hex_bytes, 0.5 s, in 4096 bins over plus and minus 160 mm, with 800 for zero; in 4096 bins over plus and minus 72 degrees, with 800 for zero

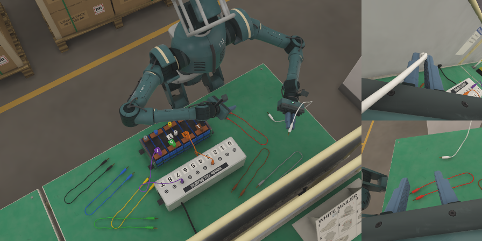R 168 1350 792, 62 58 53, 65 -1 -76, 44. L 424 1336 663, -16 4 -99, -95 -29 15, 10. Base. Camera 1617, -4 88 47, 100 4 0

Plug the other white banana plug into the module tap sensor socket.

7D39187C67ED80180F99A8757856CA87C6EB58FFF5800800800
